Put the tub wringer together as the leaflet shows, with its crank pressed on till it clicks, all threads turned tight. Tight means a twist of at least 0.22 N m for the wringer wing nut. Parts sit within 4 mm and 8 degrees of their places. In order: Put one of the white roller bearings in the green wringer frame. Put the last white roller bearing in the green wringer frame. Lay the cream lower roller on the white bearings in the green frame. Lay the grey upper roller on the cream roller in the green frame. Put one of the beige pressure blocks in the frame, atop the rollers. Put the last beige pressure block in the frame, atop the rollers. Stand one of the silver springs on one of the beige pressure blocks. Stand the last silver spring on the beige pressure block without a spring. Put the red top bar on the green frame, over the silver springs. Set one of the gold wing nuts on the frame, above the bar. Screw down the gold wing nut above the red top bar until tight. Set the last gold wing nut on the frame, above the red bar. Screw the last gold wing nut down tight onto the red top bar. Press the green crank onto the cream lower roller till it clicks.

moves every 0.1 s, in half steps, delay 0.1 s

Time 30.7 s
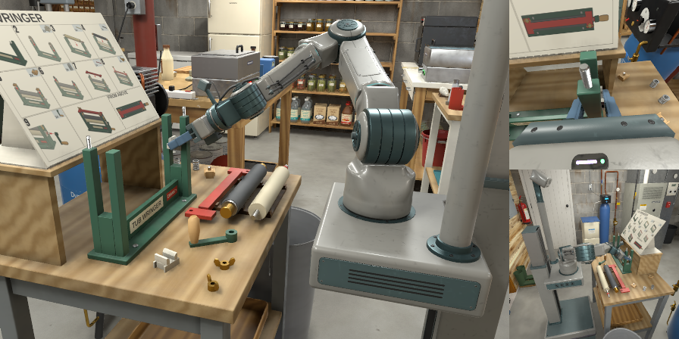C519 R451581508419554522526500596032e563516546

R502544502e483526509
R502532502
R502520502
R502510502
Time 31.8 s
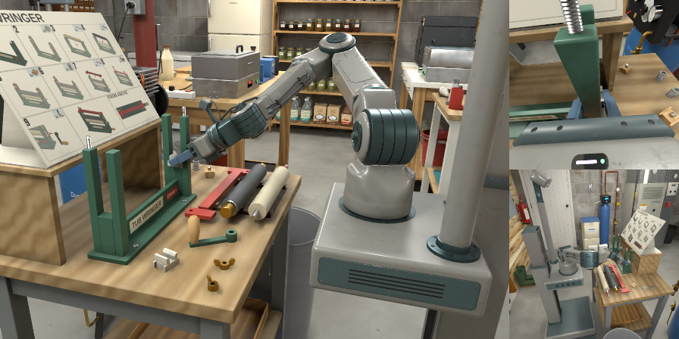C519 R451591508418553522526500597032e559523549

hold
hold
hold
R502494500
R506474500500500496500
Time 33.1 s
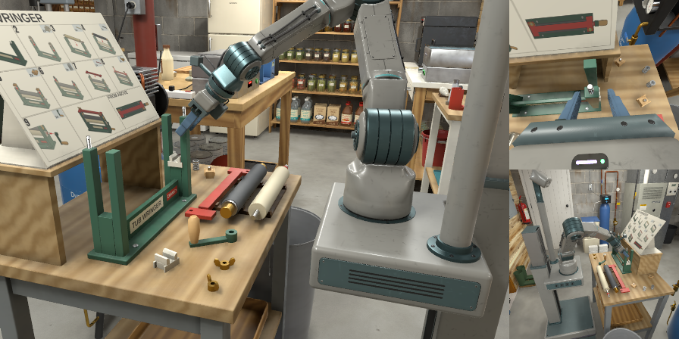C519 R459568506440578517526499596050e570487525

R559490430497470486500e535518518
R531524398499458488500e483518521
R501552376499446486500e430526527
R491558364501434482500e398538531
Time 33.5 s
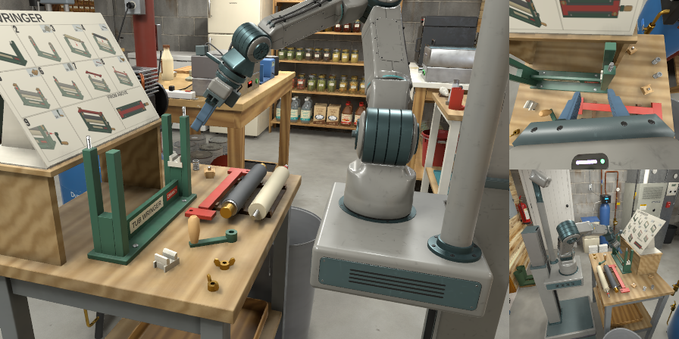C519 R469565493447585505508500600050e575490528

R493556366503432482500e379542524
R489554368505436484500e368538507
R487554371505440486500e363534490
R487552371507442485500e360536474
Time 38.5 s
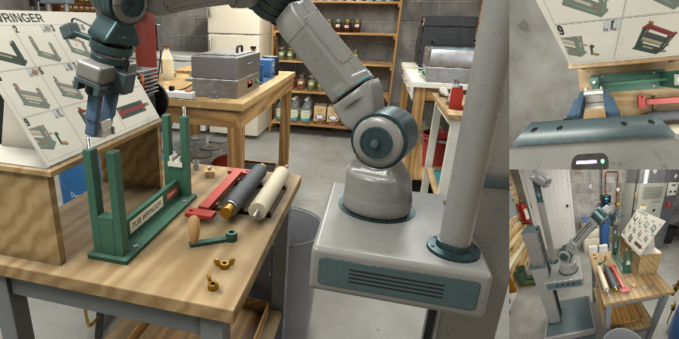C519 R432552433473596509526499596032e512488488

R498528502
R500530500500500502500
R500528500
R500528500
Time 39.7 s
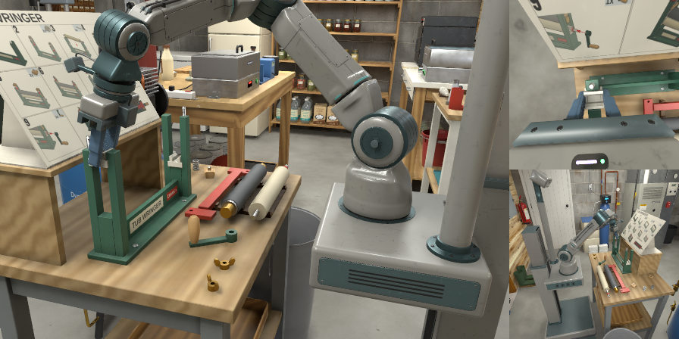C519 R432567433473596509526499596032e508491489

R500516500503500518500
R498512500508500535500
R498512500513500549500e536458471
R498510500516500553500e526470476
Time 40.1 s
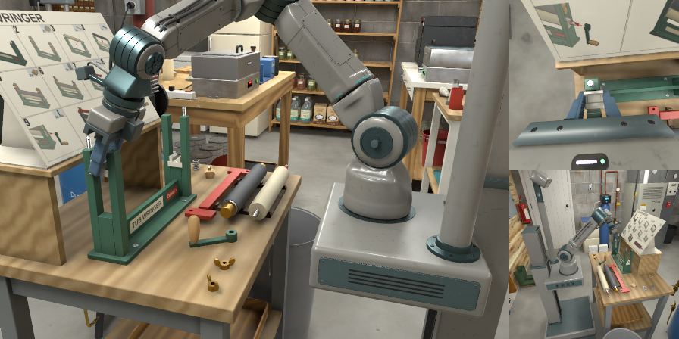C519 R431570433457589513526499596032e511488487

R498512502514500553500e501496492
R498512502514500553500e477524512
R498516500511500545500e454550527
R498522500509500537500e438572536
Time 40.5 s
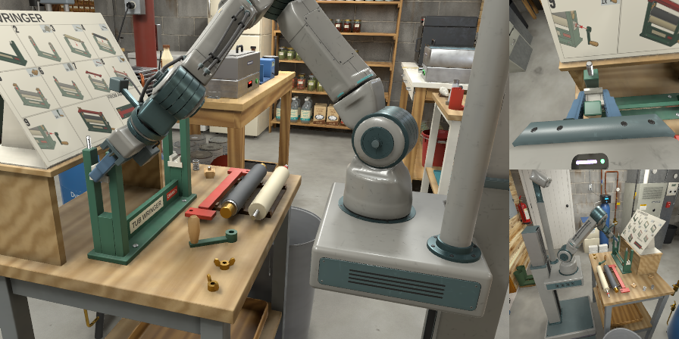C519 R431573434426564521527498596032e510489487

R498534500506500526500e435584539
R500548500503500516500e437592539
R500556502e444594534
R500556502e454588529
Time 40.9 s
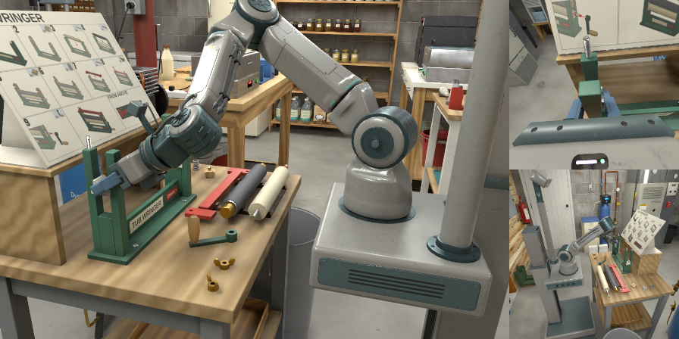C519 R431580434419553523526499596032e500502493

R500548502e465574522
R500538502e475556516
R500526502e485538509
R500516502e490524505
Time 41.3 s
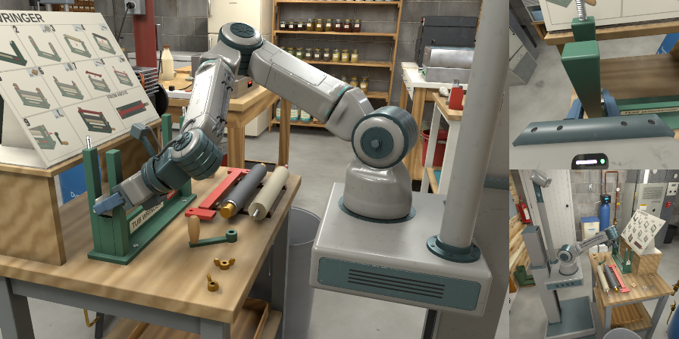C519 R431589434418553523526499596032e492519498

hold
hold
hold
R500500500
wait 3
R500500500500500500514
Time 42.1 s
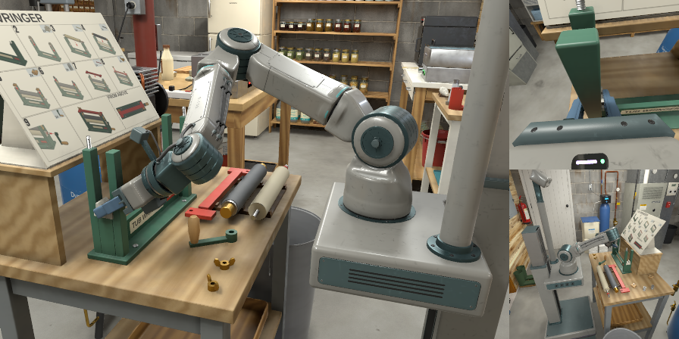C519 R431590434419553523526499596032e491520498

hold
hold
hold
R500498500
R504480500500500498500
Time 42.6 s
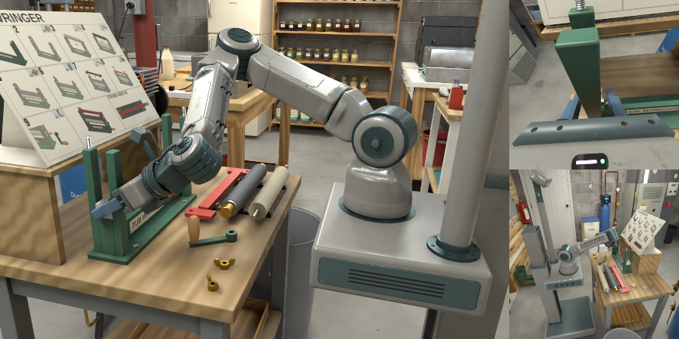C519 R431590434419553523526499596046e491520498

R508454499498500496500
R518428499495500482500
R526414494492500465506
R537406489488492447500e549452535
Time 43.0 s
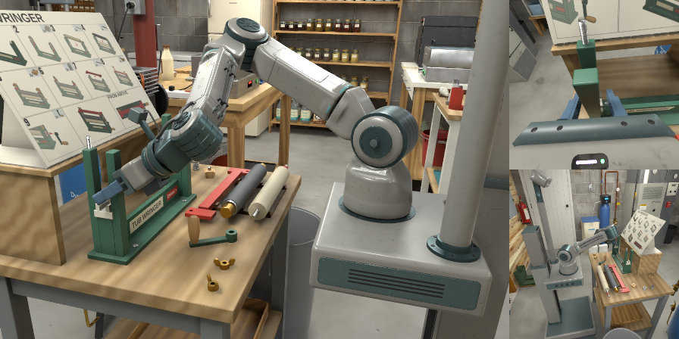C519 R433580433423560522526499596048e495515500

R549408485485480433500e543476543
R569432509485458433500e545508573
R587464540488440441500e551542603
R598500577493436450500e560556614
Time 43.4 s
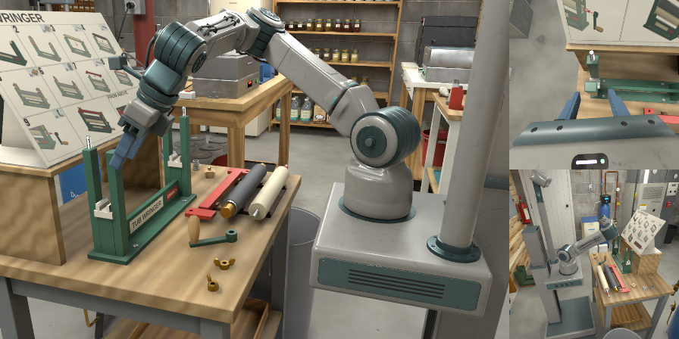C519 R447564434458591500501501600052e507511515

R599526595499440458500e575542603
R597538603503444462500e586520584
R598542607507446463500e583514568
R598542609511448463500e578508555
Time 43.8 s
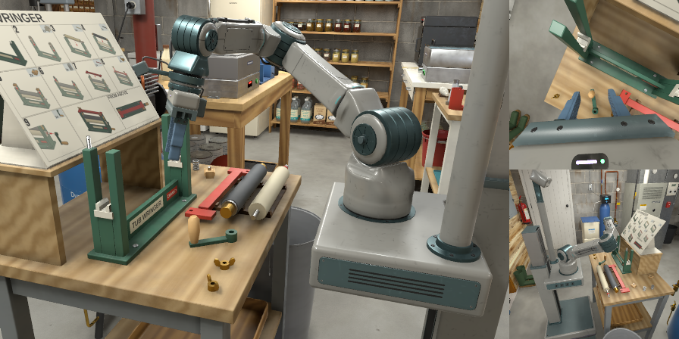C519 R464568451483598488467505594052e519517530

R598542611515448463500e573502543
R598540613520448465500e572490531
R596540616522446466500e570484523
R594538618524446468500e571472513
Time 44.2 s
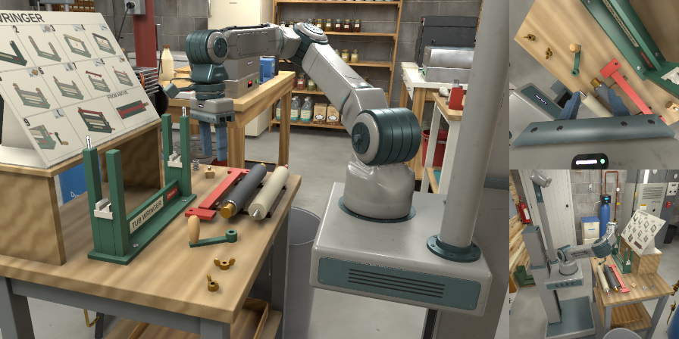C519 R486577476513599499433509574052e539516540

R595538620528446470500e571468507
R593536620530448474500e569472505
R591536620532448476500e572462497
R584536616535448480500
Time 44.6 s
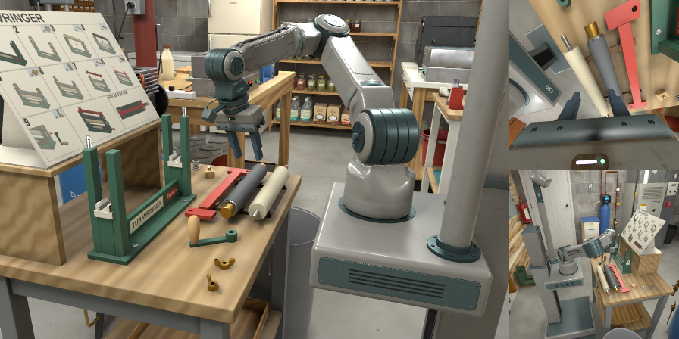C519 R505584499526593525413512547052e554510541

R578538607535450484500e564472494
R555544576525464488500e539474489
R531548544514482495500e512486493
R511536515e496500500
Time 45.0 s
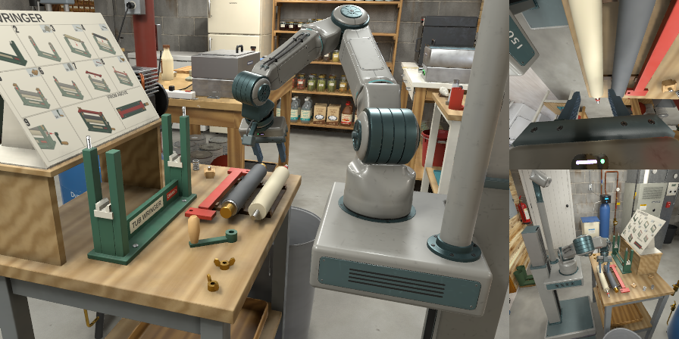C519 R516591514525585545405514527052e562506540

R502518506
hold
R500500500
hold
R504516498500500498500
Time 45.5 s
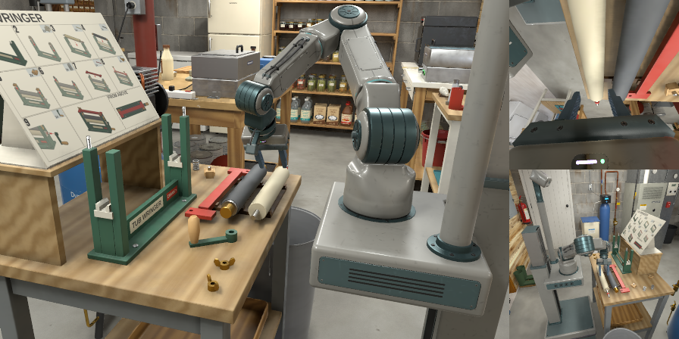C519 R517594516524585547404513526052e562506540

R506538494
R506554494
R504558496
R502554498e471542516
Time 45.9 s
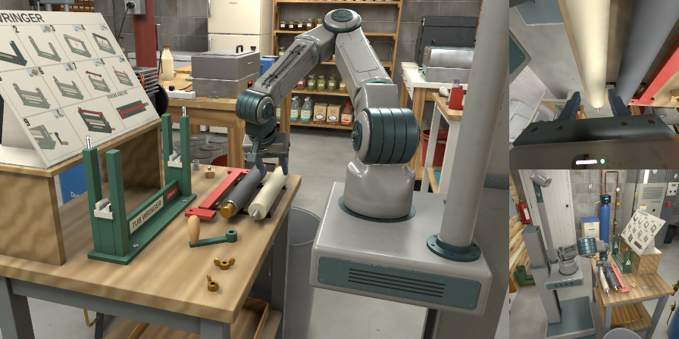C519 R518602515525585547405514526052e556511543

R500548500
R500530500
R500512500
hold
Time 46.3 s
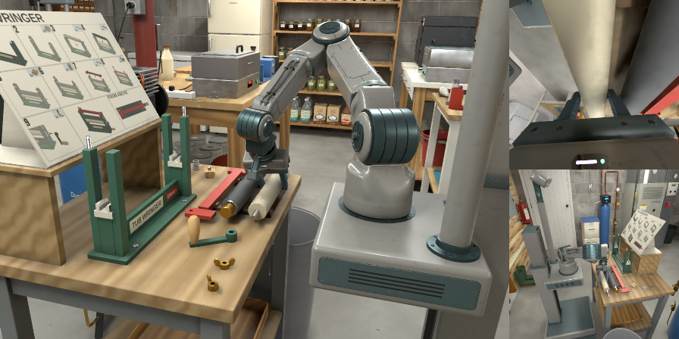C519 R518610515525585547405514526052e553516545

hold
R500500500500500500483
hold
hold
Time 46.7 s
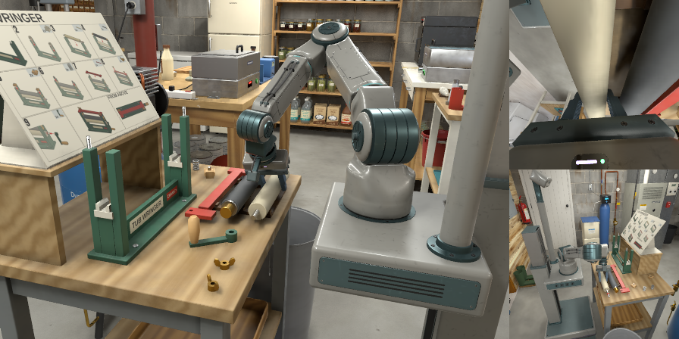C519 R518610515525585547404514526044e553516545

hold
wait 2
R500472500
R500440500
R500402500500500504500e558432472
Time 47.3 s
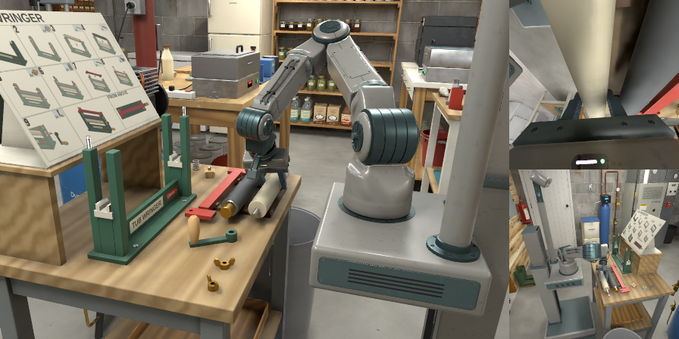C519 R518607515525585547405514526044e553515544

R496376498503500508500e574426465
R481364491503500512500e565428457
R461366481505500514500e537436455
R430384467505500518500e491446457
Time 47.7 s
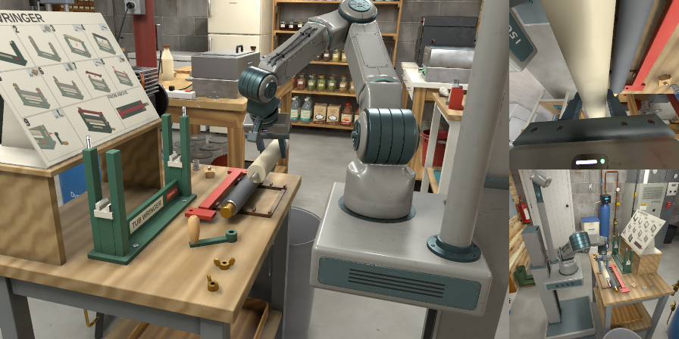C519 R514580513519585548404507526044e567498535

R405402455506500522500e455454457
R390418444506500522500e429460455
R386428440506500522500e418466452
R384432440505498520500e416472448
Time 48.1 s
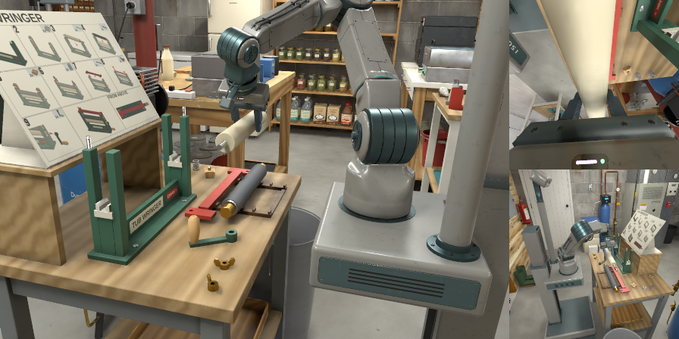C519 R497564504509585552404494526044e559491529

R382434442505498520500e420476445
R382434442503500520500e422482443
R382432440504500522500e422486441
R382432440506498522500e424492439
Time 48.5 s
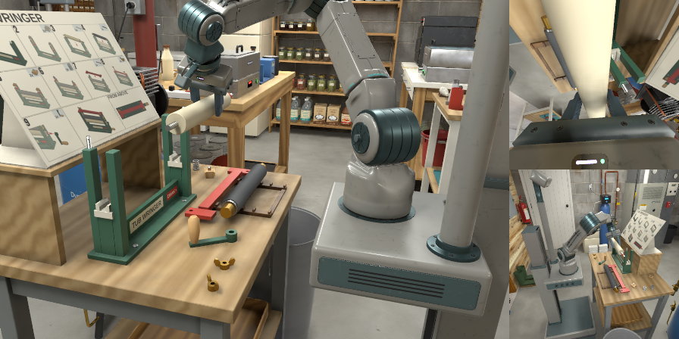C519 R473552493498584555406480526044e542486517

R384440442505498520500
R392476447503500518500
R409514456503500516500
R442542474503498510500
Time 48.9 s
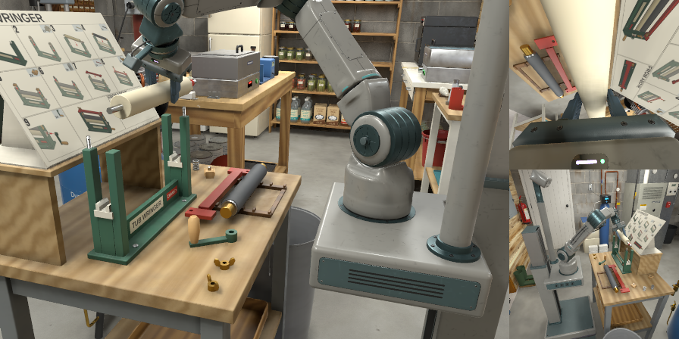C519 R450544481487580558409467525044e526486505

R475548490500498506500
R498532500
R502514502
hold
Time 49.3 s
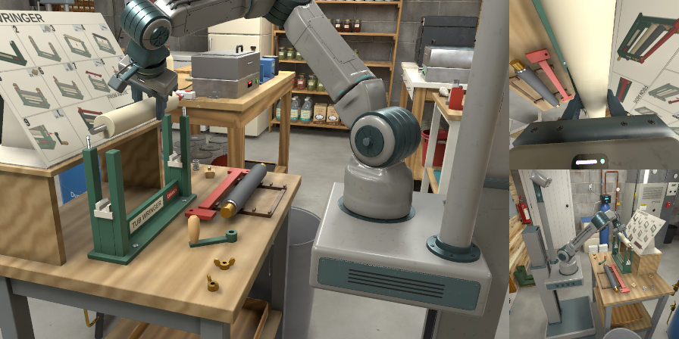C519 R445552479484579559410464524044e518490503

hold
R502514502
R504534502498500500500
R502554500496500500500e481526517
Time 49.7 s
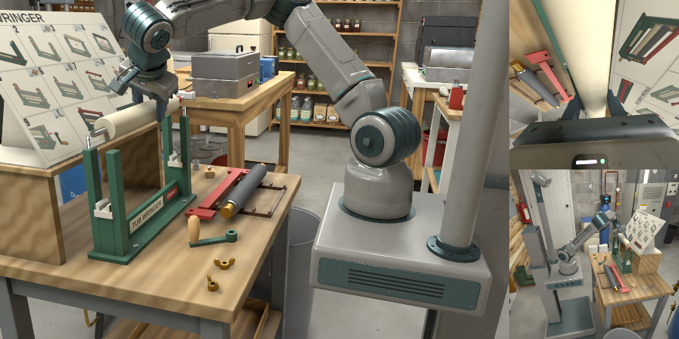C519 R445555480484579559410464524044e518491504

R502562498494500500500e477530520
R500570496494500500500
R502574496494500502500
R502574494494500502500
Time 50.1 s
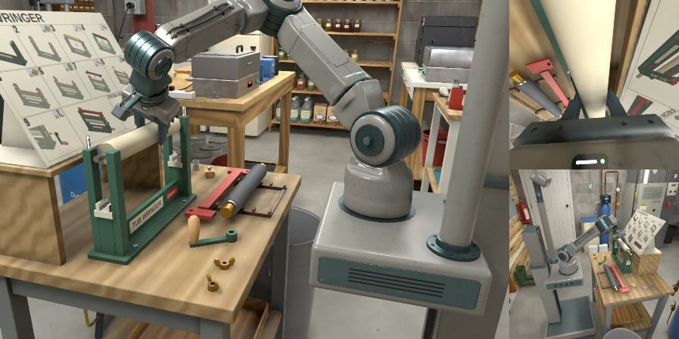C519 R445570479484581556410465525044e513498507

R502566496494500502500
R500552498
R502538500496500500500
R502520504
